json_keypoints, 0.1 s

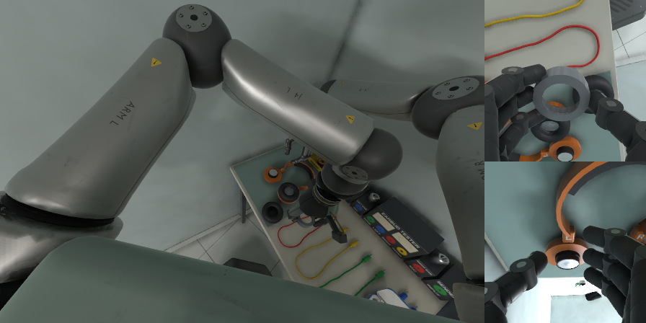R 615 -113 83, -31 32 -90, -71 -70 0, 33, tips 0 -26 145, 23 25 146, 0 25 146, -23 25 147. L 327 -139 142, 0 1 -100, -32 95 1, 46, tips 0 29 144, 23 -26 146, 0 -35 147, -23 -25 146. Base. Camera 130 13 626, 60 12 -79, 19 -98 0
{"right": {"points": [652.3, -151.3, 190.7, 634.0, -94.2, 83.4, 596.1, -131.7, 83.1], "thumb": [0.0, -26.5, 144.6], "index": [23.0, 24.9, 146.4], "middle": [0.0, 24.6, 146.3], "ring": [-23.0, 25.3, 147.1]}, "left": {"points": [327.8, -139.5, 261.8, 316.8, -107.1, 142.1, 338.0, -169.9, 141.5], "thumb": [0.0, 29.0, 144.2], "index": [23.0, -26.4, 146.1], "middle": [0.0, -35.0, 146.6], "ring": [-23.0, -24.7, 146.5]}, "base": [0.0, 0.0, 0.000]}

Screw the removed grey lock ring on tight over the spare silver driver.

{"right": {"points": [652.6, -150.7, 187.7, 634.0, -93.6, 80.4, 596.2, -131.4, 80.1], "thumb": [0.0, -26.8, 144.6], "index": [23.0, 25.3, 146.3], "middle": [0.0, 24.2, 146.3], "ring": [-23.0, 24.5, 146.7]}, "left": {"points": [331.1, -138.0, 260.9, 322.1, -112.6, 141.2, 339.1, -161.4, 140.7], "thumb": [0.0, -6.8, 127.5], "index": [23.0, -8.1, 140.7], "middle": [0.0, -4.0, 136.6], "ring": [-23.0, -10.7, 142.8]}, "base": [0.0, 0.3, 0.000]}
